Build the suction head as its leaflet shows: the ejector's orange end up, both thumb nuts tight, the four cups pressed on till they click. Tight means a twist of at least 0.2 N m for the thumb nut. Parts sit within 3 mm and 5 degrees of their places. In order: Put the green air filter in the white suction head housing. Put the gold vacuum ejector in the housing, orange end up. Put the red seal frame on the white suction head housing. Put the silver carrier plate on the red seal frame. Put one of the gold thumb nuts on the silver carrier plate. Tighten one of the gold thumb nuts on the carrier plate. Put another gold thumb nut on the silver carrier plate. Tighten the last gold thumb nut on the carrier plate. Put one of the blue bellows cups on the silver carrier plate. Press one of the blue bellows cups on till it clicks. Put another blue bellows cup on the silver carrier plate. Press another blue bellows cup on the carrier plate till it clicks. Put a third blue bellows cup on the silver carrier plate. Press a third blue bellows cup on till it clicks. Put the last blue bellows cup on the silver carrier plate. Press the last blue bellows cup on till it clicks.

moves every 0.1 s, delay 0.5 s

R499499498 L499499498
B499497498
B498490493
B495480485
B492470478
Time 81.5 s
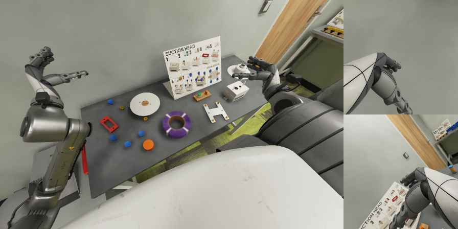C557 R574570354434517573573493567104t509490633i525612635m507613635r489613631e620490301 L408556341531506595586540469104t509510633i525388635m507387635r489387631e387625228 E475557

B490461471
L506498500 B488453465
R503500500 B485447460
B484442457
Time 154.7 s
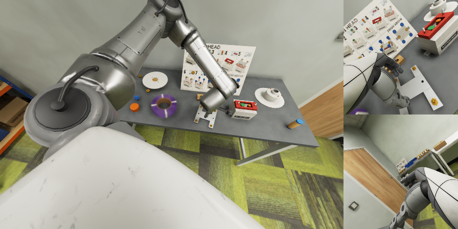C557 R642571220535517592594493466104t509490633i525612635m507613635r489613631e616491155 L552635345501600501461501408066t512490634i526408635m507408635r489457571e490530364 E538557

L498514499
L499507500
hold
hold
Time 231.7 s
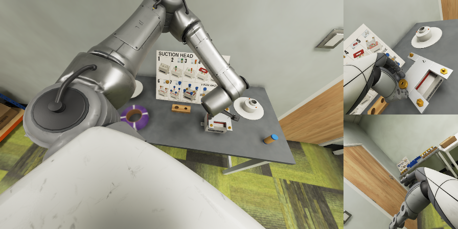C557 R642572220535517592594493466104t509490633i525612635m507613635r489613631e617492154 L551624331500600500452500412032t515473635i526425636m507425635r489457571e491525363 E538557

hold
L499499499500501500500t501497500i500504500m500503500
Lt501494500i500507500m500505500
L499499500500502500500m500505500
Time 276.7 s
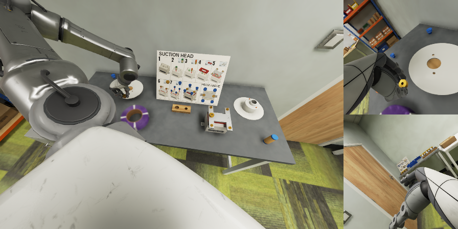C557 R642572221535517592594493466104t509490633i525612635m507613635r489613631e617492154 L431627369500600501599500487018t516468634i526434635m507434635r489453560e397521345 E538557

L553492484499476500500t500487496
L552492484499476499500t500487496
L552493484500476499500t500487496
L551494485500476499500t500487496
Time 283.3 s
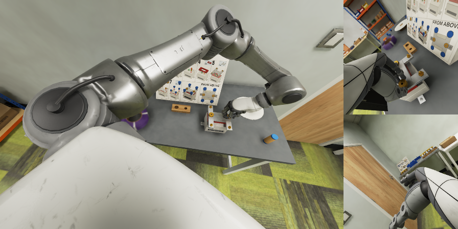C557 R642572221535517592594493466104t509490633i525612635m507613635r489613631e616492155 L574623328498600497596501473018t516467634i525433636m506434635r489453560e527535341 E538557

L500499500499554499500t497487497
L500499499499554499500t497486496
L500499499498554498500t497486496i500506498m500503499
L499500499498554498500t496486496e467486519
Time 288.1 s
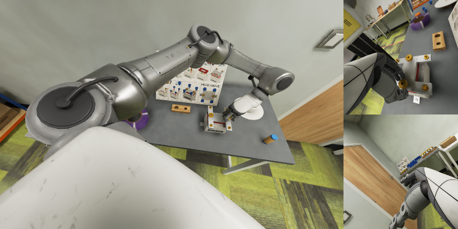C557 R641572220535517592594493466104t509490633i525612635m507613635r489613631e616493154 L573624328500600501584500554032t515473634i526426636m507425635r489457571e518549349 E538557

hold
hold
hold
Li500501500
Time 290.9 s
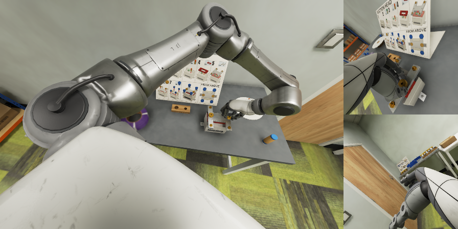C557 R641572221535517592594493466104t509490633i525612635m507613635r489613631e616493155 L573624328501600499573499431016t516467634i526435636m506435634r489455562e524534343 E538557

L498499501500551500500t501479493
L498499501500551499500t501480493
L498499501499551499500t500480493
L498499501499551499500t500480493e470485512
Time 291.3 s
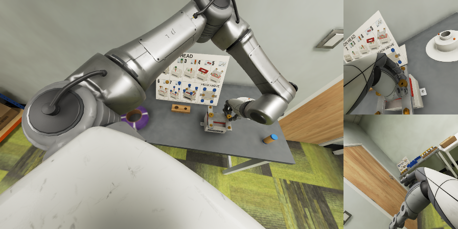C557 R641572221535517592594493466104t509490633i525612635m507613635r489613631e616493155 L573624328500600500495500400016t516467634i527435635m507435635r489454560e517521348 E538557

L498499501499551499500t500480493
L499499501499551499500t500480494i497512496e501470487
L500499501499551499500t500481494
L500498501499547499500t500481494
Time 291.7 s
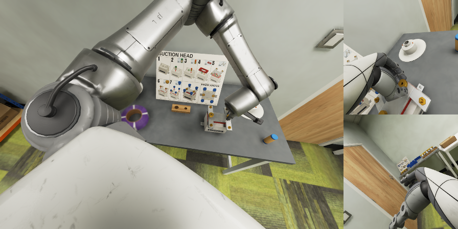C557 R642572221535517592594493466104t509490633i525612635m507613635r489613631e617492155 L574624328500600500433500426016t516467634i527435635m507435635r489454560e508516353 E538557

L499498501499529500500t500480494
Lt500480494m500506498
L498499501499501500500t500480494
Lt500480494
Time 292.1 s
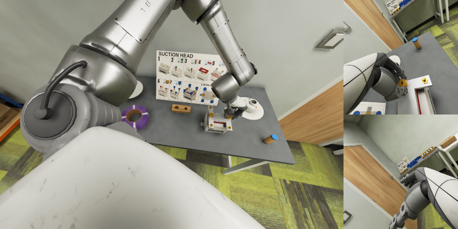C557 R642572220535517592594493466104t509490633i525612635m507613635r489613631e617492154 L574624328500600501400500493016t516467634i527435636m507435635r489454560e501506353 E538557

L499499501t500486496i498510497m500505498
L499499501500498500500t500496499i499504499m500502499
Lt500501500i500501500m500500499
L499499501499497500500t500501500i499500500
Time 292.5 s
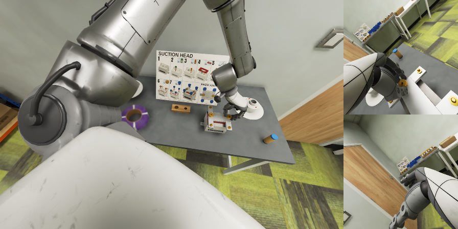C557 R642572221535517592594494466104t509490633i525612635m507613635r489613631e616492155 L573624328500600500407500538016t516467634i526435636m507435635r489454560e510498343 E538557

L499499500499495500500t500501500i499500500m500499500
L499499500500483500500t500501500i499500499
L499500499500469500500t500503500i500498499m500497500
L498500498499458500500t499506500i500492499m500493500r500501503e464537540
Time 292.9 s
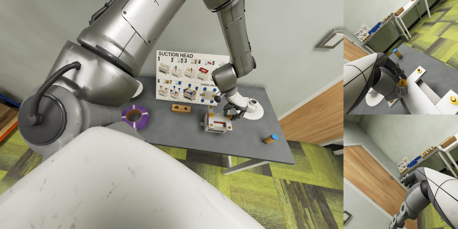C557 R642572221535517592594493466104t509490633i525612635m507613635r489613631e617492155 L574624328500600500407500538017t516467634i527433636m507434635r489454560e510499343 E538557

L497499499500451500500t499506499m500493500r500502506e476542532
L498498501501449499500t499504500i499495500r500503507
L500498499501449499500t500499500i499499500r500502507e518524499
L500499497500448500500r500501505
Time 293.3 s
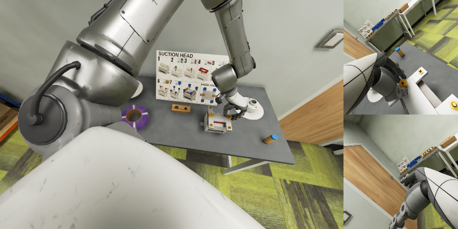C557 R642572221535517592594493466104t509490633i525612635m507613635r489613631e616492155 L574624328500600500404500526021t515469634i526432636m507433635r489454560e508499345 E538557

L500499498501448500500
L499499499501449500500r500500502
L499499499501449500500
L499500499500449500500e531519481
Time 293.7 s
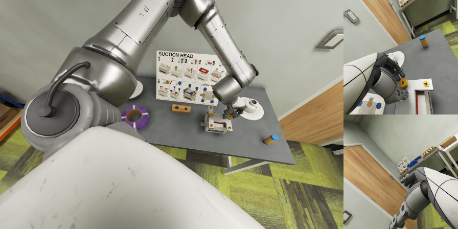C557 R642572220535517592594493466104t509490633i525612635m507613635r489613631e617492154 L574624328500600499413500451034t514476634i526425635m507426635r489456566e502517356 E538557

L499501499500449500500
L500500499500448500500
L500500499500448501500
L499500499500449501500e515521489
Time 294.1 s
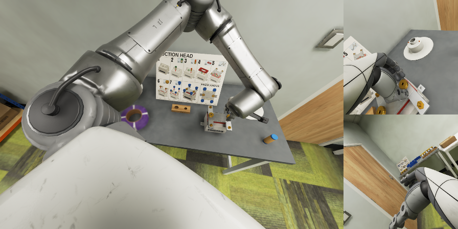C557 R642572220535517592594494466104t509490633i525612635m507613635r489613631e616492155 L573623329500600499462500407032t515473634i526425635m507425635r489457570e511522352 E538557

L499500499500449500500e512514490
L499500499500449500500e508512493
L499500500500449500500e504514497
L499500500500449499500
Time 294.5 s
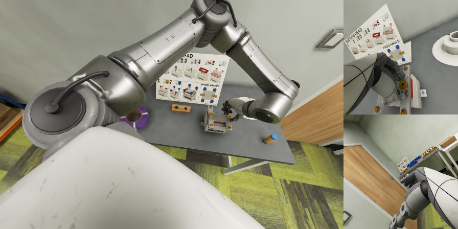C557 R642572221535517592594493466104t509490633i525612635m507613635r489613631e616492155 L573623328501600500546499411032t515473634i526425635m507425635r489457571e523533345 E538557

L499500500500449499500
L498500501499449499500
L499500501499448499500
L499500501499448499500
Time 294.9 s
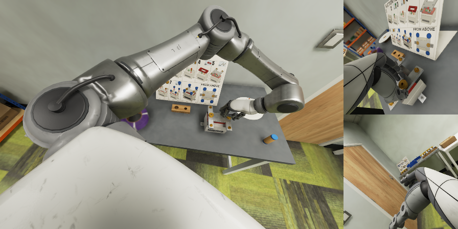C557 R642572221535517592594493466104t509490633i525612635m507613635r489613631e616492155 L573624328500600500591500459032t515473634i526425635m507425635r489457571e526538343 E538557

L498500500500449500500
L498499500500449499500
L499499500499452499500
L499499500499469499500
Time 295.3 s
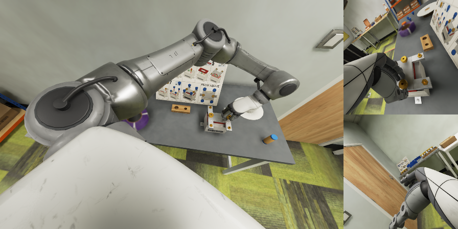C557 R641573221535517592594493466104t509490633i525612635m507613635r489613631e617493154 L573624328500600500594500533032t515473634i526425635m507425635r489457571e521546347 E538557

L499499500499488499500
hold
hold
hold
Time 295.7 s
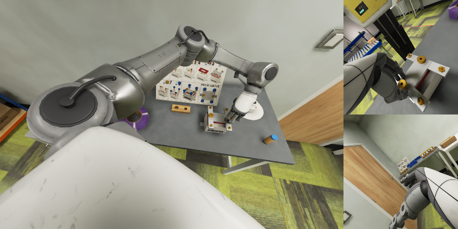C557 R642572220535517592594493466104t509490633i525612635m507613635r489613631e617493154 L573624328499600501537499593032t515473634i526425635m507425635r489457571e504551358 E538557

hold
L498500500500501499500t501497500i500504500m500503500
Lt501495500i500505500m500505500
L499499500500502500500i500505500
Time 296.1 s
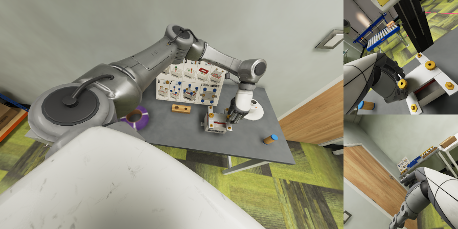C557 R642573220535517592594493466104t509490633i525612635m507613635r489613631e617493154 L574624328500600500519500598032t515473634i526425635m507425635r489457571e501552360 E538557

L499499500500502500500t501496500i500505500m500505500
L498499499500502500500t501497500i500505500m500505500
L498499499500504500500t501496500i500505500m500505500
L498499500500515500500t500497499i500502499m500501499
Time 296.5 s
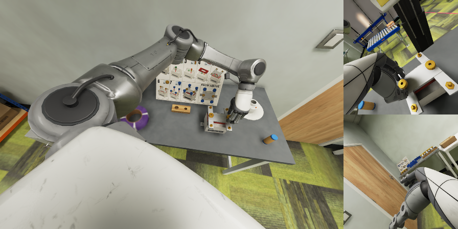C557 R642572220535517592594493466104t509490633i525612635m507613635r489613631e617493154 L574624328500600500520500598031t515473634i526426635m507426635r489457571e501552360 E538557

L499500501500529500500t501489497i499504498m500503498r500499498
L499500500501540500500t502482494i498508497m499507496r500500497
L499499500501547500500t502481494i498510497m499509496r500500497
L499499499501551500500t501482494r500500497
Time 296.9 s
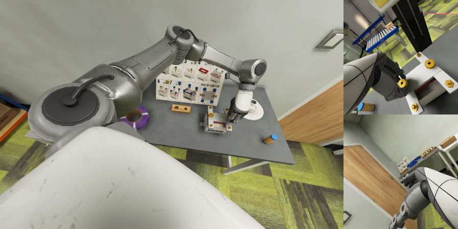C557 R642573220535517592594493466104t509490633i525612635m507613635r489613631e617493154 L573624328500600500522500597020t515468634i526432636m507432635r489457571e502552360 E538557

L498499499501552500500t501482494m500509497r500500497
L498499499501552500500t501482494r500500497
L498499500501551500500t501482494r500500497
L498499500502551500500t501482494r500499497
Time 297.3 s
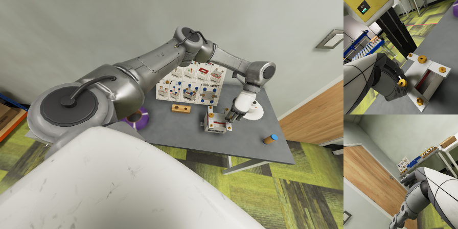C557 R642573220535517592594493466104t509490633i525612635m507613635r489613631e617493154 L574624328501600500564500577017t516466634i525432635m506433635r489457569e514550352 E538557

L498499500502552500500t501482494r500499497
L498499500501552500500t501482494r500499497
L498499500501551500500t501481494r500499498
L498499500501550500500t501481494
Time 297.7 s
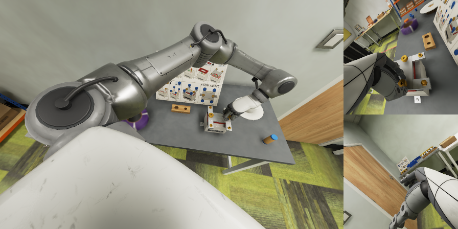C557 R641573220535517592594493466104t509490633i525612635m507613635r489613631e616493154 L573624328501600499598499520016t516466634i525433635m506433635r489457566e522545346 E538557

L498499501501550500500t501481494r500498499
L498499501500550500500t500481494m500507497
L498499501500551500500t500481494e485475507
L498499501500551500500t500481494
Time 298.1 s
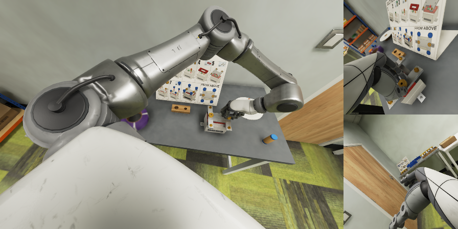C557 R641573221535517592594493466104t509490633i525612635m507613635r489613631e616493155 L574624328501600500578499437016t516466634i525434635m506434635r489455562e525533343 E538557

L498499501500550500500t500481494
L498499501500550499500t500481494
L498499501500551499500t500481494
L498499501500551499500t500481494
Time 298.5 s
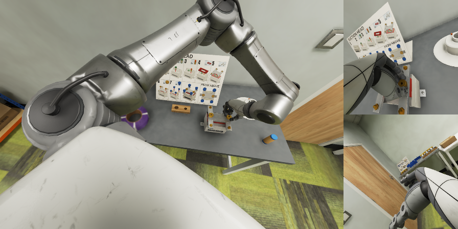C557 R642573221535517592594493466104t509490633i525612635m507613635r489613631e617493155 L574624328500600500523500403016t516467634i525434635m506434635r489454560e522525345 E538557

L498499501499550500500t500481493e472484511
L499499501499550500500t500481493
L499499501499551499500t500482494e499473489
L500499501499551499500t499482494
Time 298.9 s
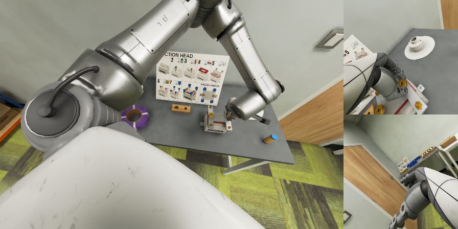C557 R642572221535517592594493466104t509490633i525612635m507613635r489613631e617492155 L574624328500600500449500414016t516467634i525434635m506434634r489453560e512516350 E538557

L500498501499546499500t499482494m501507497
L500498501499529500500t499482494
Lt499481494
Lt499482494
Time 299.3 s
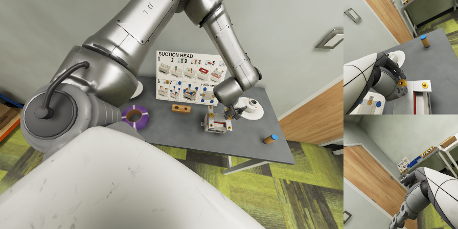C557 R642572221535517592594493466104t509490633i525612635m507613635r489613631e617493154 L574624328499600501403499474016t516466634i525434635m506434635r489453560e502509354 E538557

Lt499482494
Lt499486496i499507498m500506498
Lt500495499i500502499m500502499
L499499500500498500500t500501500i500499500m500499500
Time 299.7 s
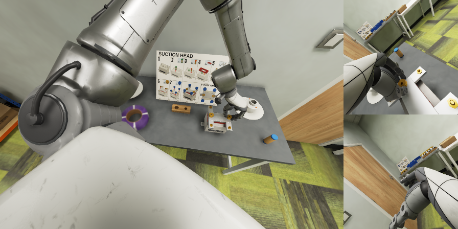C557 R642572220535517592594494466104t509490633i525612635m507613635r489613631e617492155 L573624328500600501407500537016t516466634i526434635m507433635r489453560e510499344 E538557

hold
L499499500500496499500i499499500m500499500
L499499500500483499500t500500499i499499500m500499500
L499499500499469500500t500502500i500497500m500497500
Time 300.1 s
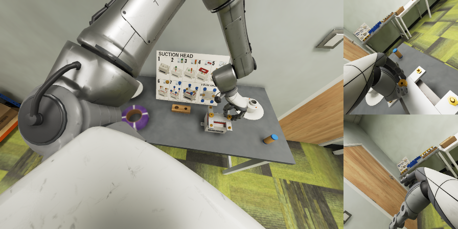C557 R642572220535517592594493466104t509490633i525612635m507613635r489613631e617492155 L574624328500600500407500537017t516466634i526434635m507433635r489453560e510499343 E538557

L498499499499458500500t499504500i500494500m500495500r500501503e473532531
L498499499500452500500t499505500m500495500r500501506
L498499500501449499500t499504500r500501506e500533513
L499499500500449499500t500501500r500501506
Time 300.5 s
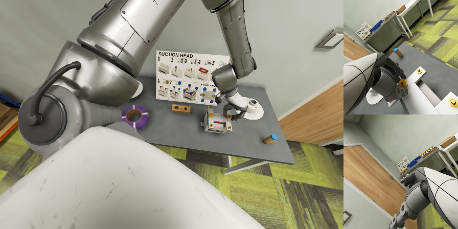C557 R642572221535517592594493466104t509490633i525612635m507613635r489613631e617492155 L574624328501600500405500531021t515469634i526432635m507432635r489453560e507500346 E538557

L500499499500449500500r500502505
L500500499501449500500r500502504
L499500499501449500500e537515480
L499500499501449501500r500500501
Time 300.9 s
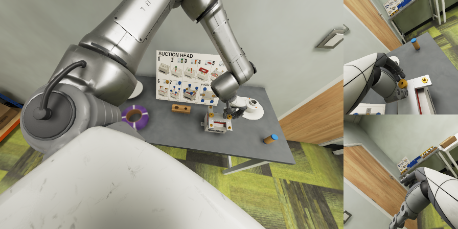C557 R642572220535517592594493466104t509490633i525612635m507613635r489613631e617492154 L574624328500600499403500477029t515473634i526427635m507427635r489454563e500510355 E538557

L499500499500449501500
L499500499500449501500
L499500499500449500500
L499500499500449500500
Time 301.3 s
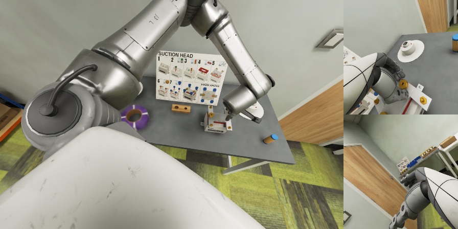C557 R642572220535517592594493466104t509490633i525612635m507613635r489613631e616492155 L574624328501600499454500411032t515474634i525426635m507426635r489457570e512520351 E538557

L499500500500449501500
L499500500500449501500e512520491
L499500500500449500500e509515493
L499499500500449500500
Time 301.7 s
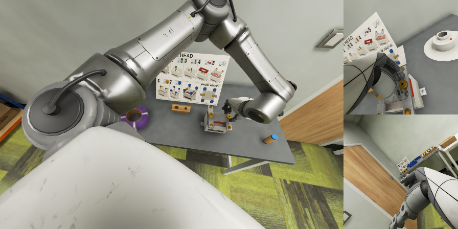C557 R642572221535517592594493466104t509490633i525612635m507613635r489613631e616492155 L573623328501600499518499402032t515474634i525426635m507426635r489456571e520526346 E538557

L499500500499450500500
L498500500499450499500
L498500501500449499500
L498500501500449499500
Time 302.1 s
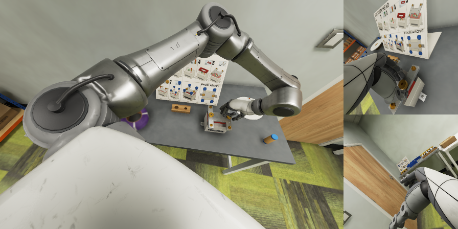C557 R642572221535517592594493466104t509490633i525612635m507613635r489613631e616492155 L573624328500600500587500450032t515474634i525426635m507426635r489456571e526537342 E538557

L499500500499449499500
L499500500499449499500
L498500500499449499500
L498499500499452499500
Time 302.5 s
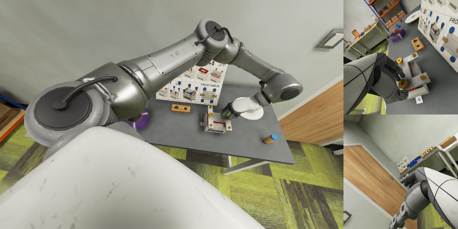C557 R641572221535517592594493466104t509490633i525612635m507613635r489613631e616492155 L573624328500600500599500514032t515474634i525426635m507426635r489456571e523545345 E538557

L498499500499470499500
L499499500499489499500
hold
hold
